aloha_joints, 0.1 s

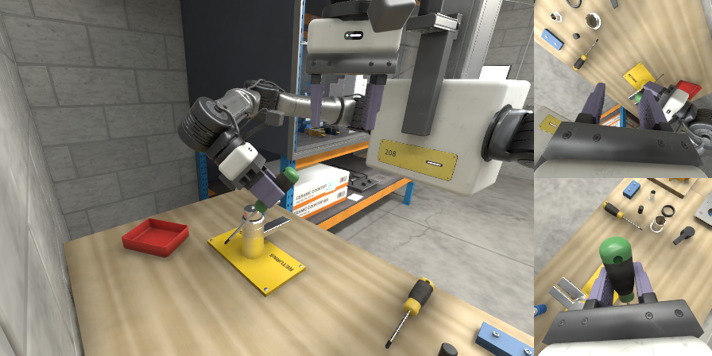R joints 99 16 -103 65 -30 85 77, 560 -4 234, -52 52 -68, 61 78 13, 33. L joints 117 26 -93 82 113 -102 -78, 547 124 386, 0 1 -100, 71 -71 0, 52. Torso joints 324. Base. Camera 804 343 426, -52 -78 -36, -84 55 2
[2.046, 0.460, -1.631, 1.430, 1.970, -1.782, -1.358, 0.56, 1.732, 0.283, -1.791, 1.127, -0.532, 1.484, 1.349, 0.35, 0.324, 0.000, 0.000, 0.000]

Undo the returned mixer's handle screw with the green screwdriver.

[2.048, 0.315, -1.623, 1.360, 1.995, -1.759, -1.284, 0.56, 1.670, 0.368, -1.711, 1.112, -0.340, 1.593, 1.380, 0.00, 0.323, 0.000, 0.000, 0.000]
